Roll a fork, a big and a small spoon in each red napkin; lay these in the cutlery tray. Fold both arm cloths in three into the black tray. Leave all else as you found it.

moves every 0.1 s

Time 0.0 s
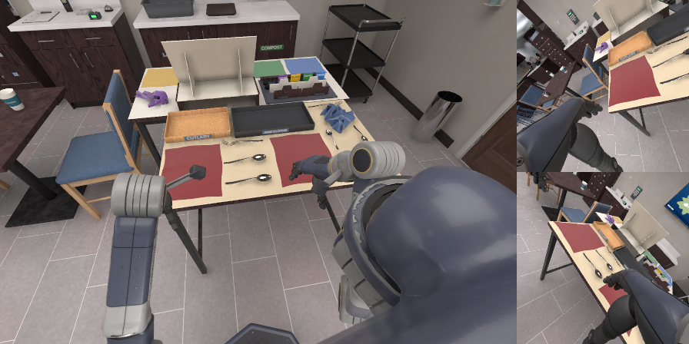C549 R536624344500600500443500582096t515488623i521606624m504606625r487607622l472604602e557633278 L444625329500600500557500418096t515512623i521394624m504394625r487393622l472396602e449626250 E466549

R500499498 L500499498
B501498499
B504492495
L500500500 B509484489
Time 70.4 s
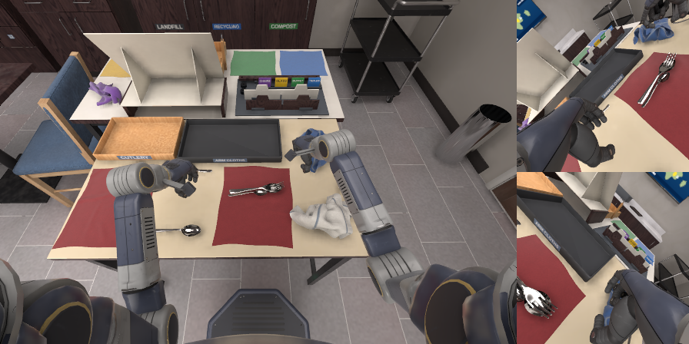C556 R537655367500600500473500596026t516519606i516575608m507544574r490540566l479539560e574627274 L450650339500600500475500403041t514481624i521425625m504425625r487425622l472423610e451634248 E500556

hold
hold
hold
Rt500499502i500501503m499500502
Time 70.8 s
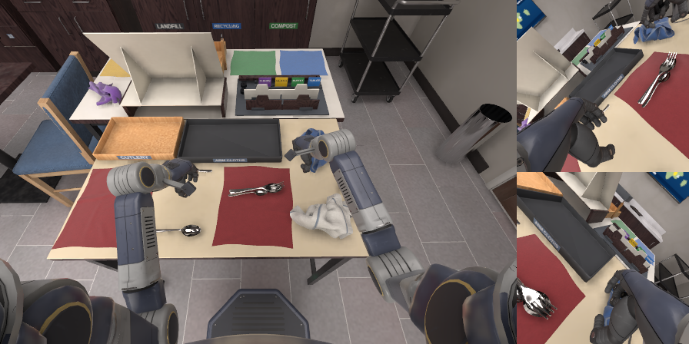C556 R537655367500600500473500596026t516519606i516575608m507544574r490540566l479539560e574627274 L449650340500600500475500403041t514481624i521425625m504425625r487425622l472423610e451634247 E500556

Rt501494510i500509512m499501516r500499506l500500502
Rt502484516i502520516m498519539r499503529l501497517
Rt500475514i503525511m498543546r495535553l498514542
Rt498477506i504515504m499552531r496565546l493549544
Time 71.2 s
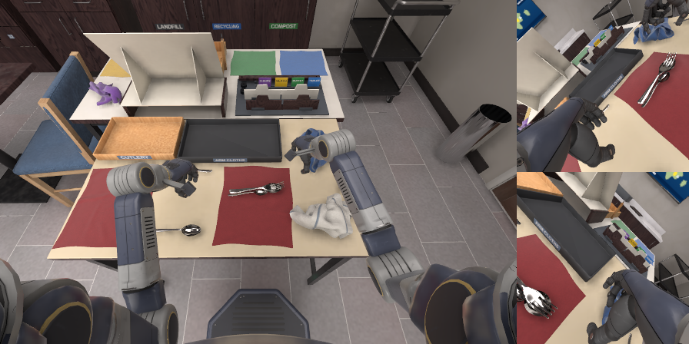C556 R537655367500600500473500596063t518502623i518597624m504562614r489545600l480537582e574627274 L449650340500600500475500403041t514481624i521425625m504425625r487425622l472423610e451634248 E500556

Ri503505501m500538511r498560522l490563523
Ri502503500m500524501r502528502l495547499
Rt499498499r501511498l501518494
Rl501507496
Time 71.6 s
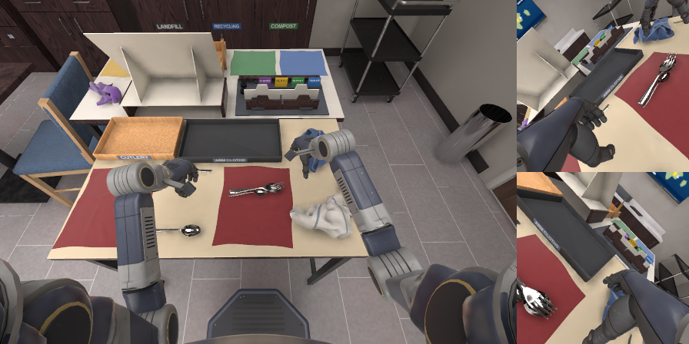C556 R537655367500600500473500596096t515488623i521605625m504605626r487603623l472598605e574627274 L449650340500600500475500403041t514481624i521425625m504425625r487425622l472423610e451634248 E500556

Rr500504499l500506497
hold
hold
hold
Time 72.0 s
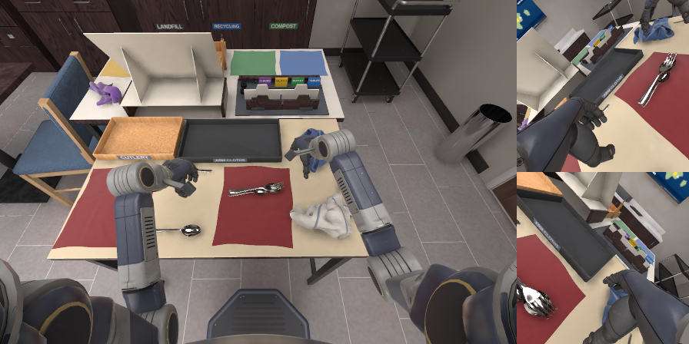C556 R537655367500600500473500596096t515488623i521605625m504606625r487606622l472604602e574627274 L449650340500600500475500403041t514481624i521425625m504425625r487425622l472423610e451634248 E500556

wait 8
R499500499t500502501i500499500m500498500r500498500l500499501 L502500501
Rt500503502i500498501m500496500r500497500l500498501 L504501503t501499500
R498501499m500497500 L507502507
R497502500t500505501i500499500m500497500r500497500l500499501 L510502510i500501500r500501500l500501500
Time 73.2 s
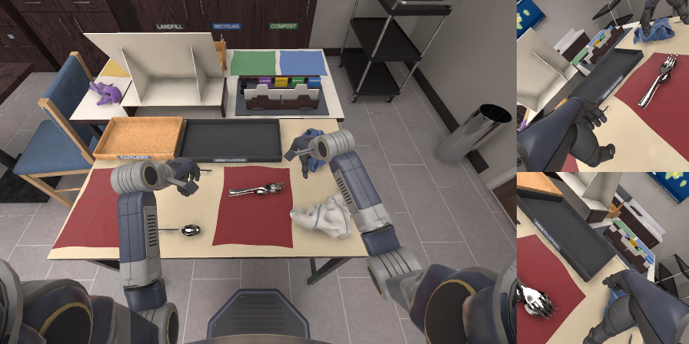C556 R537655367500600500473500596096t515490623i521602625m504603625r487604622l472602603e574627274 L451651341500600500475500403040t515481624i521425625m504425625r487425622l472423610e451634249 E500556

R496503500i500499500m500499500r500496500l500498501 L513502512t500495499i500503499m500501500
R496502500t500508502i500498501m500498500r500495500l500495502 L514503513500499500500t500499500i500502500m500502500r500502500l500502500
R495502500500501500500t500503500i500496500m500495500r500495500l500497501 L514503513t500496500i500502500m500501500
R495502501r500495500l500497501 L513503513t500501500m500501500
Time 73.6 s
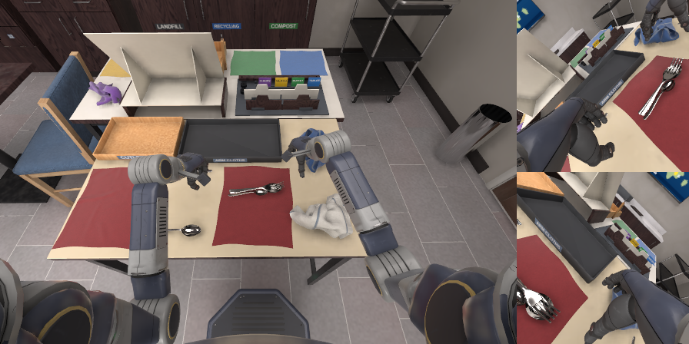C556 R535657368500600500473500596088t515497625i521599626m504600625r488598622l473595607e573627274 L457652347500600499476499403036t515478624i521428625m504427625r487427622l472425610e451634253 E500556

R496502501m500495500r500496500 L513503513t500496500i500502500m500501500
R496502500t500504499i500497499m500495500r500495500l499498501 L514504513t500501500i500499500m500499500r500501500l500501500
R496502500t500506499i500496500m500495500r500495500l499500500 L514503514t500496500i500502500m500501500
R495502500t500506500i500496500m500495500r500495500l499498501 L514503513501499500500t500501500i500499500m500499500r500502500l500502500
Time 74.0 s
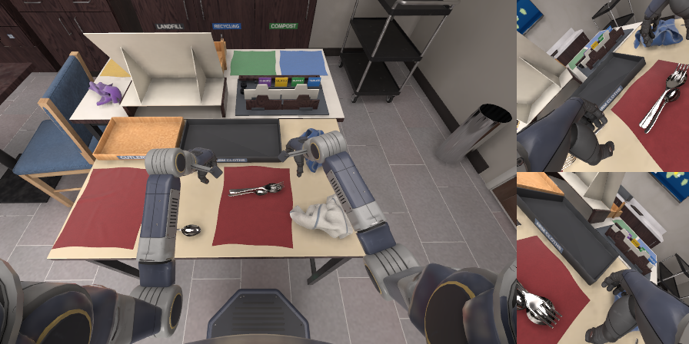C556 R533658368500600500473500596078t515501624i521594625m504593625r488592622l473591609e573627275 L463654354500600499476500403034t515476624i521428625m504427625r487427622l472425610e451633258 E500556

R495502500501501500500t500504500i500495500m500495500r500496500 L513503513t500497500i500502500m500501500r500501500
R496503500t500505500m500495500r500495500l500496500 L514503513t500501500i500501500m500503500r500501500
R496503500i500496500m500495500r500495500 L513503513t500497500i500502500m500501500r500501500
R496503500t500504500i500495500m500495500r500495500l500497500 L512504512t500501500m500502500l500501500
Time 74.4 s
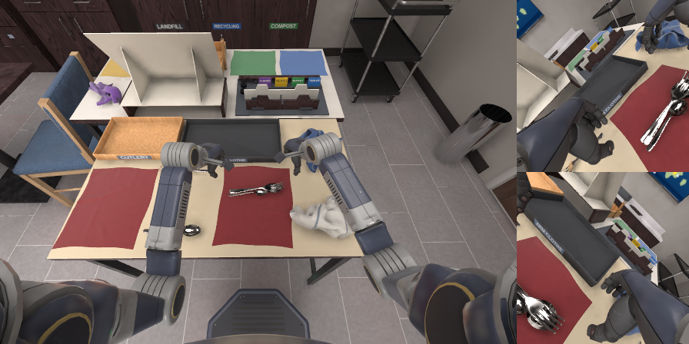C556 R531659369500600500474500597067t515506624i521589625m504587625r488586622l473586609e572627275 L469656360500600500477500403030t515475624i521430625m504429625r487429622l472427610e452632263 E500556

R496504499500501500500t500504500i500495500m500495500r500495500l500497500 L511505511500499500500t500497500i500501500m501500500r500501500
R495505499t500504500i500495500m500495500r500495500l500495500 L509507509t500501500m500502500r500501500l500501500
R495505499500501500500t500504500i500495500m500495500r500495500 L507509508t500497500i500502500m500501500
R496505499t500508500i500495500m500495500r500495500l500496500 L506510507501499500500t500501500i500501500m500502500r500501500l500501500
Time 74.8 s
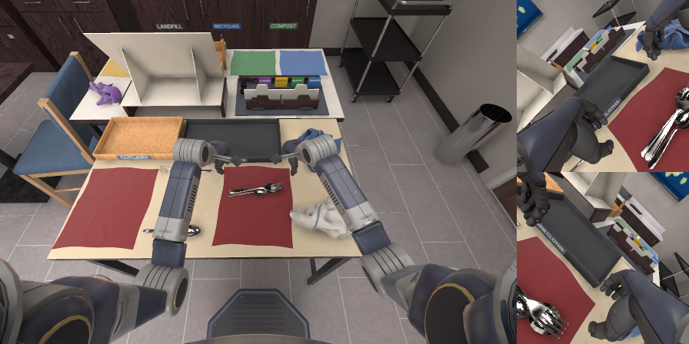C556 R529662369500600500476500597056t515511624i521582625m504581625r488579622l473581609e571627275 L473659364500600499478500403028t515474624i521431625m504430625r487430622l472428610e452631267 E500556

R496506499500501500500t500504500i500495500m500495500r500496500l500496500 L506510507
R496506499t500507500i500495500m500495500r500495500l500495500 L506510506500499500500m500499500r500501500l500501500
R496506499500501500500t500504500i500495500m500495500r500495500l500496500 L506510506500499500500m500501500
R496507498t500504500i500495500m500495500r500495500l500495500 L505510506500499500500m500499500r500501500l501501500
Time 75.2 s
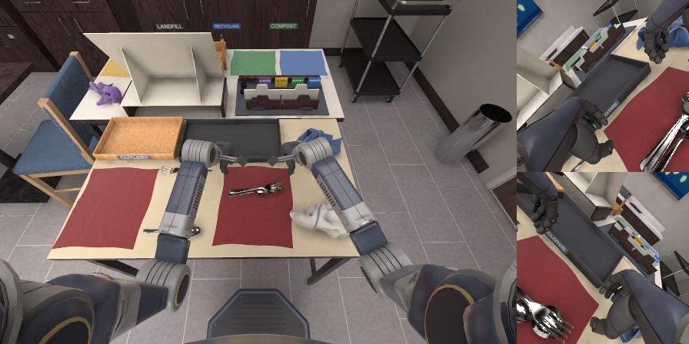C556 R528664369500600500477500597043t515517625i521576625m504575625r488574622l472576609e570627275 L475663367500600500479500402028t515475624i521432625m504431625r487431622l472429610e453631269 E500556

R496508498500501500500t500504500i500495500m500495500 L504510505500499500500t500496499i500502499m500501500
R497509498t500504500i500495500m500496500r500497500l500497500 L504510503t500499500i500501500m500501500
R499509499t500505500i500496500 L502511501t500497500i500501500m500501500
R500510499i500498500r500498500l500498500 L501511500t500501501i500499501m500501501
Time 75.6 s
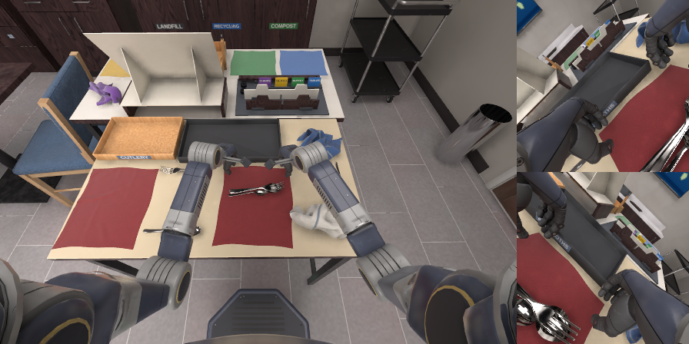C556 R527668369500600500478500598032t515523625i521569625m504569625r488569622l472571609e569627275 L477668370500600500480500402025t515473624i521433625m504432625r487432622l473430610e454630270 E500556

R500510499t500507498i500496499m500497499 L500510499t500498500i500501500m500501500
R499509499t500501500i500499500m500499500 L500509499t500502500i500499500
R499507498t500504499i500497499m500499499 L500507499
R499504499t500499501i500500501m500500501 L500504499i500499500
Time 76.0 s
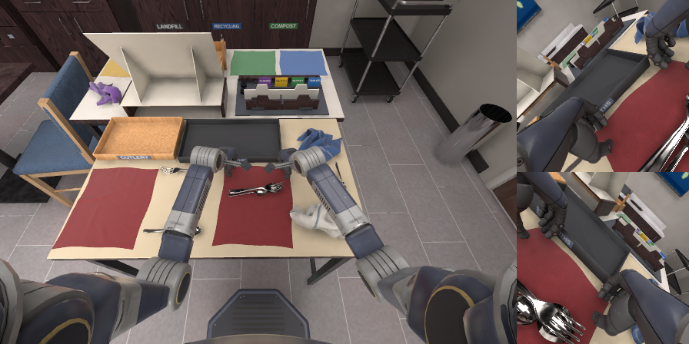C556 R526672369500600500478500598026t515527624i521567625m504567625r488568622l472570609e569628274 L477672370500600500480500402024t515473624i521433625m504434625r487432622l473430610e454630269 E500556

Rt500502500i500499500m500499500
Rt500498500i500501500m500501500 L499501500m499498501
Rt500499500m499500500
hold
R500500499 Lm500497501
hold
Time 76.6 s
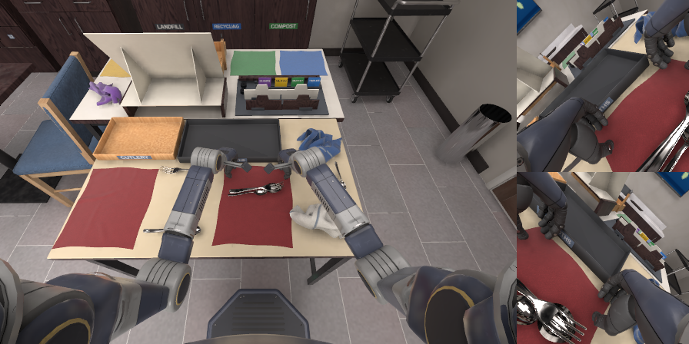C556 R526673369500600500478500598026t515526624i521567625m503567625r488568622l472570609e569628274 L477673370500600500480500402026t515474624i521432625m504434625r487432622l473430610e453631269 E500556

R500500499m501500500 L499501499500499500500
R500501499 L499502498
R500502499 L500502497m499497500
L500502497
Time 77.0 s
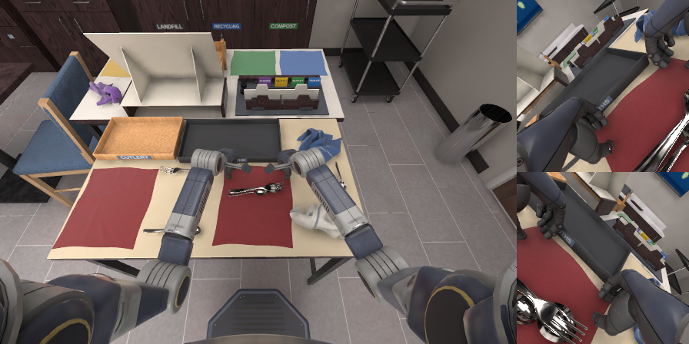C556 R526674369500600500478500598026t515526624i521567625m504567625r488568622l472570609e569628274 L477674369500600501481501402027t515474624i521432625m504432626r487432622l473430610e453631268 E500556

R500500499
hold
Lm500499500
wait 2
R500500500 Lm501500500
R500502500 L500501499
R500502499
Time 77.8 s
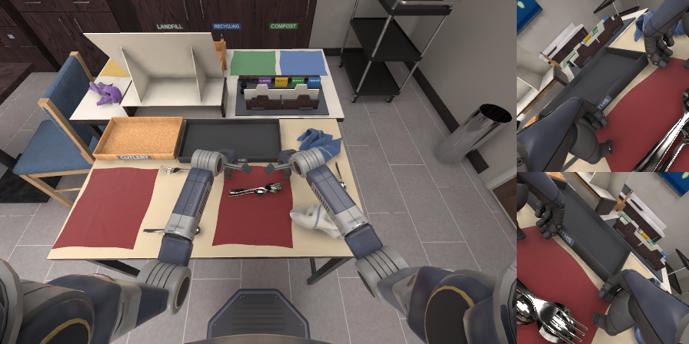C556 R526674369500600500478500598026t515526624i521567625m504567625r488568622l472570609e569628274 L477674369500600500481500402027t515474624i521432625m504432625r487432622l473430610e453631268 E500556

R500503498 L500501499
hold
R500503499500501500500m499501500 L500501499r500503500l500503500
R500503499t500502500m499500500r500494500l500495500 Lt500493498i500504499m500502499r500505500l500506500
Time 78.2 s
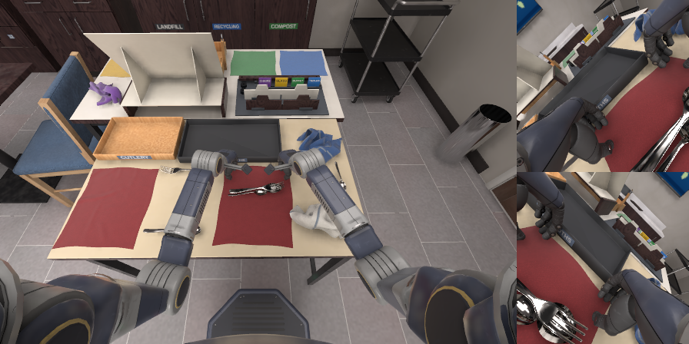C556 R526674369500600500478500598026t515526624i521567625m504567625r488568622l472570609e569628274 L477674369500600501481501402027t515474624i521432625m504432625r487433622l473430610e453631268 E500556

R500503498500500500500t501511497i500495499m500497499 L500502498t501484496i500508498m500504499
R500503497t502520494i500491497m500495498r500496500l500496500 Lt502476492i499512496m500506498
Rt503525491i500487496m501493498l500498500 L500501498t502479493i499511497m500506499r500501500
R500502497m500495499r500499500l500498500 L499500497i500508498m500505499r500502500l500502500
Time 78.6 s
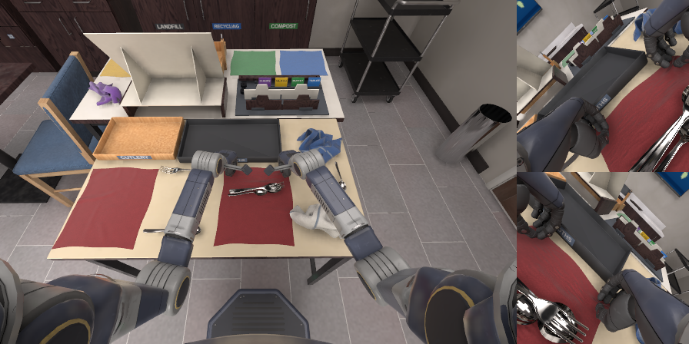C556 R526675369500600500478500598000t517545619i521558622m504562623r488563622l472565609e568628273 L477675369500600500481500402000t517453618i520443622m505438623r487437622l473435610e453631267 E500556

R500499499t501509497i500494499m500496500r500498500l500497500 L500499499t498516506i501494503m499499502r500499500l500499500
Rt500506498i500494499m500497500r500497500 Lt499509505i500497502m500498502r500503500l500503500
Rt501507498i499492498m500496500r500496500l500497500 Lt500496499i500503499m500501500r500504500l500503500
Rt501508497i499490497m500496499r500496500l500496500 Lt503478491i499511496m500506498l500504500
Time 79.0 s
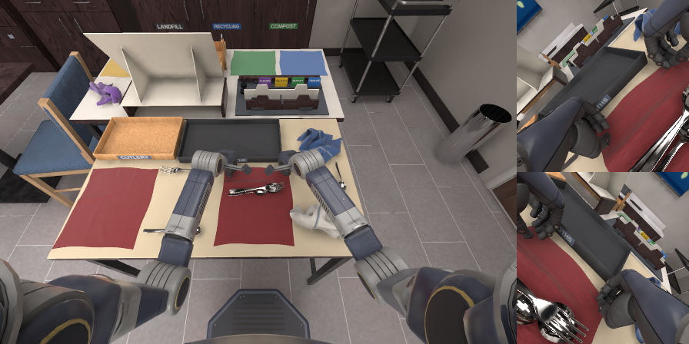C556 R526675369500600500478500598000t516550618i521558623m504557623r488560622l472562609e568628274 L477675369500600500481500402007t515462623i521441624m504439624r487439622l473437610e453631268 E500556

Rr500497500 Lm500506498r500503500l500503500
Rt502508497i500490497m500497500r500497500l501497500 Lt499516505i500494503m500497502r500499500l500500499
Rt501503500i500493498m500499501 Li501493502m500494502r500495500l500495500
Rt501499501i500495499m500500501r500498500l500498500 Li501492502m500495502
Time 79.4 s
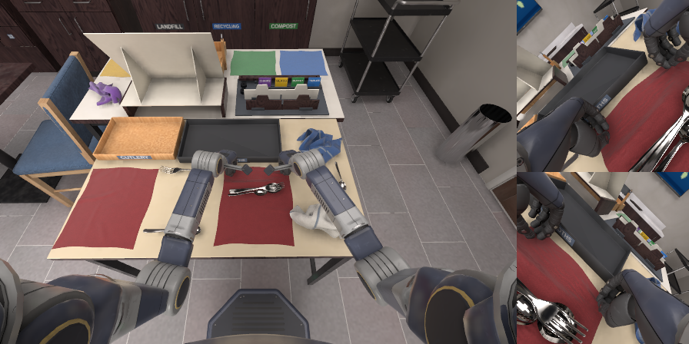C556 R526675369500600500478500598000t516550619i521557624m504555623r488556622l472558609e568628273 L477675369500600500481500402002t515458622i520442624m504441624r487441622l473440609e453631268 E500556

Rt500496502i500496499r500498500l500498500 Li501493502
Rt500495503i500497500m500501501r500498500l500498500 Lt500505500
Rt500494503i500499500
Rt500495502m500501501
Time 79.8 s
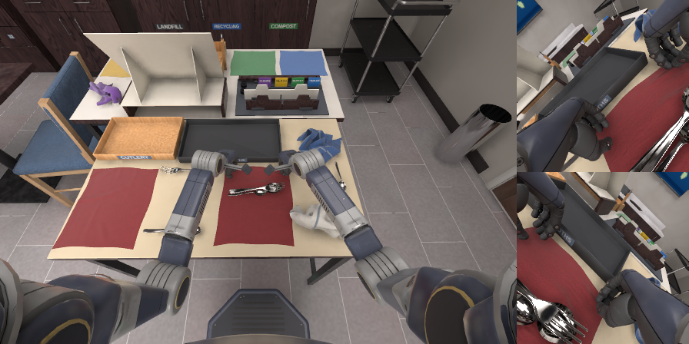C556 R526675369500600500478500598000t515544622i521556625m504556624r488553622l472555609e568628274 L477674369500600501481501402017t515469624i521437626m504438625r487437622l472435610e453631268 E500556

Rt500496501r500499500l500499500 Lt500500501
hold
Rt500498501i500501501l500499500 Lt500499500
Rt500498501
Rt500498501 Li500498500
Rr500499500
hold
Rl500499500
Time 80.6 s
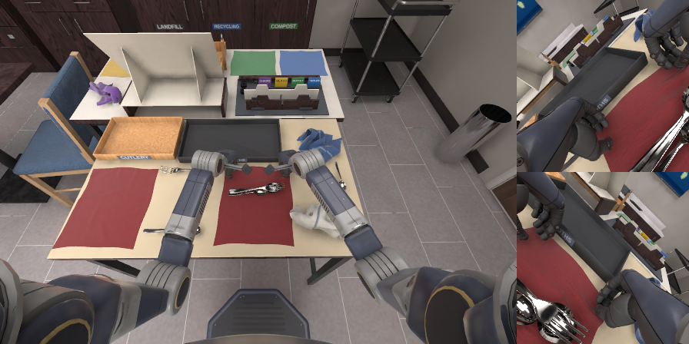C556 R526674369500600500478500598001t515540624i521555625m504556625r488552622l472554609e568628274 L477674369500600501481501402017t515469624i521436625m504438625r487437622l472435610e453631268 E500556

Li500499500
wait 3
Rt500498501
Lt500497500i500502500m500503500r500504500l500504500
R500500499r500501500l500501500 L500500499t500496500i500504500m500504500
R500499499499500500500t500495501i500503501m500503501r500506500l500506500 L499499498499500500500t500503500i500498500m500496500r500497500l500496500
R500497499t500494500i500505500m500504500r500508500l500508500 L499498498498500500500t500505500
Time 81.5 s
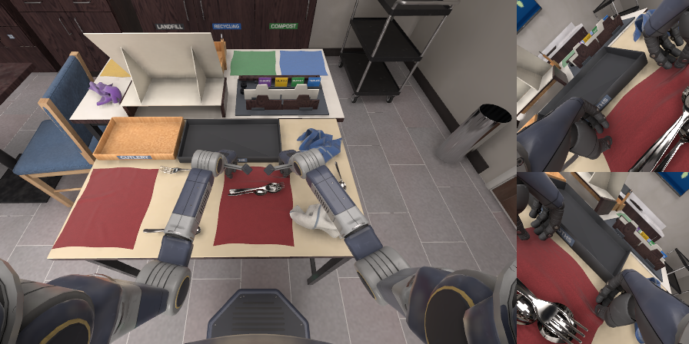C556 R526674369500600500478500598003t515539624i521556625m504557625r488553622l472555609e569628274 L477674368500600500481500402013t515467624i521438625m504439625r487439622l472437610e453631268 E500556

R500496499499500500500t500495500i500504500m500503500r500507500 L499496498t500504500m500496500r500496500l500496500
R500496498499500500500t500494500i500505500m500505500r500507500l500507500 L500496498499500500500t500504500i500496500m500496500r500496500l500496500
R500497498499500499500t500496500 L500498497t500503500r500496500
R501499498t500494500i500505500m500506500r500506500l500507500 L500499497t500505500i500496500m500495500r500495500l500495500
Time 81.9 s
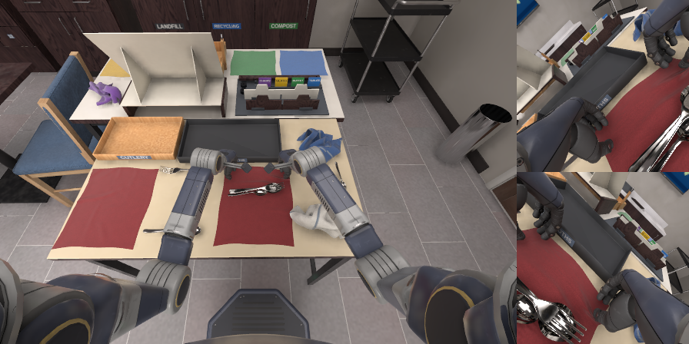C556 R526673368500600498478502598016t515532624i521562625m504562625r488563622l472564609e569628274 L477673368500600498481498402025t515473624i521433625m504433625r487433622l472431610e453631268 E500556

R501499498t500497500i500503500m500503500r500503500l500503500 L500500497499501501500t500503500m500497500
R501499497499500500500t500494500i500505500m500505500r500505500l500506500 Lt500505500i500495500m500495500r500495500l500495500
R501499497t500497500m500503500l500503500 L500499498t500503500i500497500m500497500r500497500l500497500
Rt500493500i500506500m500506500r500506500l501506500 L500501497t500504500i500497500m500497500r500497500l500497500
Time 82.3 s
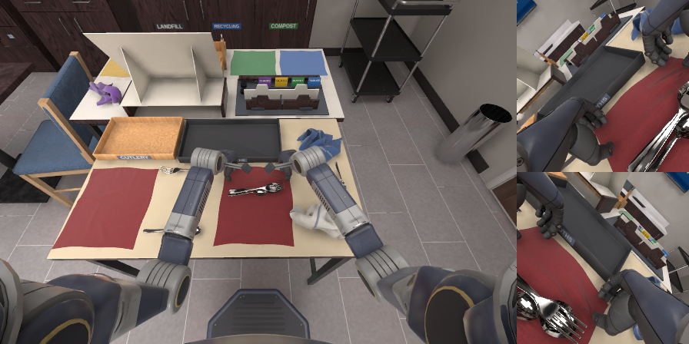C556 R527673367501600497478503598027t515526624i521568625m504568625r488568622l472570609e569628274 L477673367499600497480497402035t515478624i521428625m504428625r487427622l472425610e453631268 E500556

Rt500497500i500503500m500503500r500503500l501503500 L500502498m500498500r500498500
R500500499t500495500i500505500m500505500r500505500l500505500 L500502499
L500502499
hold
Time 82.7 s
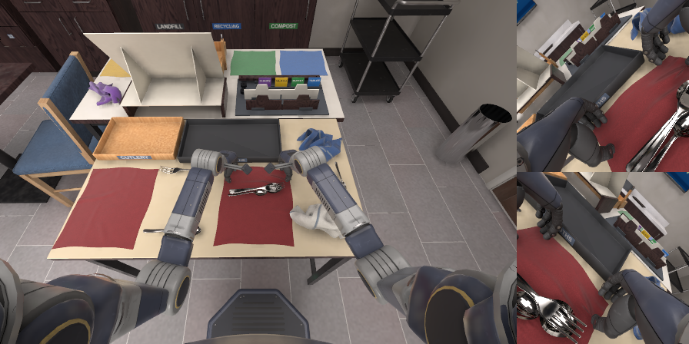C556 R527673367501600497478503598037t515521624i521573625m504573625r488574622l472576609e569628274 L477674367499600497480497402039t515480624i521427625m504426625r487425622l472424610e453631268 E500556

Li500499500
R500500499
Li500498500
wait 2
L500502499i499499501
hold
L499503498
L499503498
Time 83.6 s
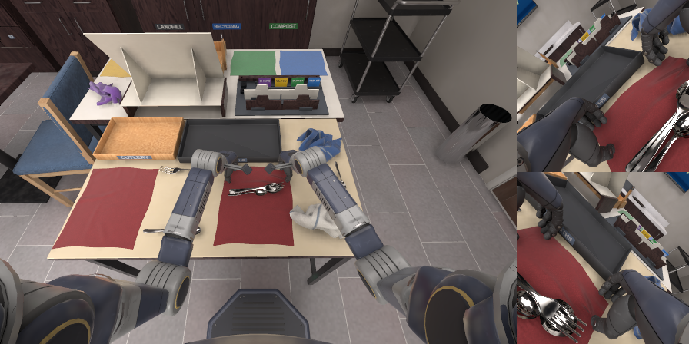C556 R527673367501600497478503598039t515520624i521574625m504574625r488575622l472576609e569628274 L477674367499600498480498402039t515480624i520427626m504426625r487425622l472424610e453631268 E500556

Li500498500
hold
Li500497500
hold
Li501497501
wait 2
Lt500495500i500505500m500505500r500506500l500503499
Li500506500
Li500506500m500505500r500506500l500504500
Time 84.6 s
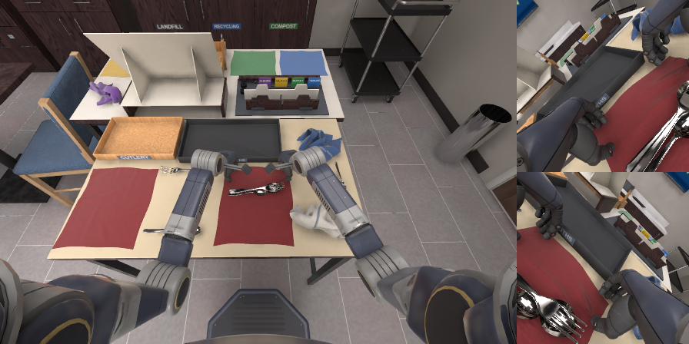C556 R527673367501600497478503598039t515520624i521574625m504574625r488575622l472576609e569628274 L477674367499600498480498402032t515477624i521429626m504430625r487430622l472427609e453631268 E500556

Lt500496500i500506500m500505500r500506500l500506500
Li500506500m500505500r500506500
Lt500496500i500506500m500505500r500506500l500505500
Lt500496500i500506500m500505500r500506500l500505500
